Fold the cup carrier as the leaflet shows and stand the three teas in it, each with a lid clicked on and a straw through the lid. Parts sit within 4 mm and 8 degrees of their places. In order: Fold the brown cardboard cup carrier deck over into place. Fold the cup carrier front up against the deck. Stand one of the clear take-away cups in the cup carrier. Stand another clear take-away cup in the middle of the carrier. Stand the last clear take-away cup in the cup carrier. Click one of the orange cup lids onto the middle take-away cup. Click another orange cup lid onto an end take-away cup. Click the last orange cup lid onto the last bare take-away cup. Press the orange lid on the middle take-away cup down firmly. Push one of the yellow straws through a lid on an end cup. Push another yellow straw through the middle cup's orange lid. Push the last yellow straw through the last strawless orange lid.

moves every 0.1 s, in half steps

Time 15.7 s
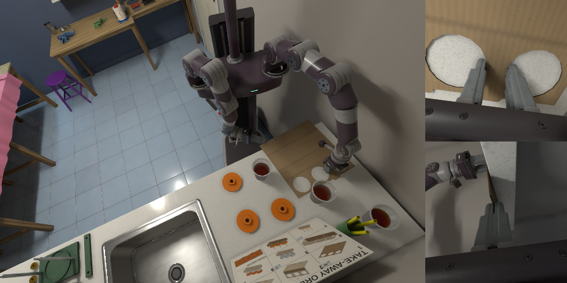C559 R533752388589500455500600500001e486684407 L603752344500600499589500545030e583640382

L496474505475500489500
L496460507466500484500
L494454510463500481500
L493454515462500483500
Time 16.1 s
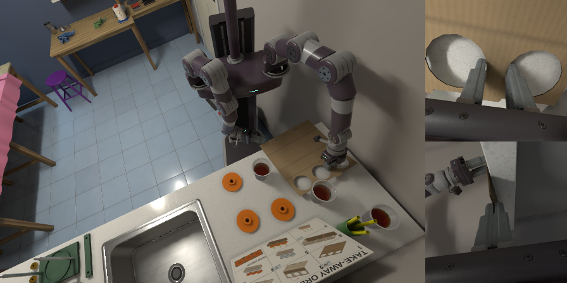C559 R533752388589500455500600500001e486684407 L603746344512597477589500545030e581629386

L491458516462500483500
L488460516463500481500
L486462519463502481500
L485464524462502483500
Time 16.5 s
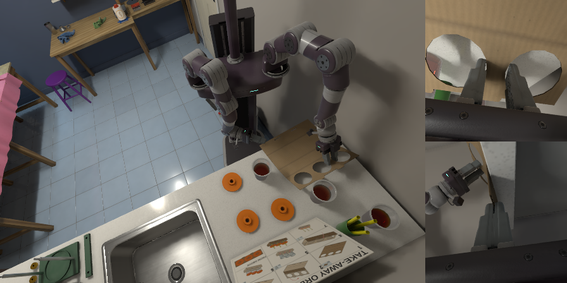C559 R533752388590500456500600500001e486684407 L601738347526583451589500546030e579622391

L484468528462502483500
L481472531462502483500
L478474534462504483500
L477478533465504483500
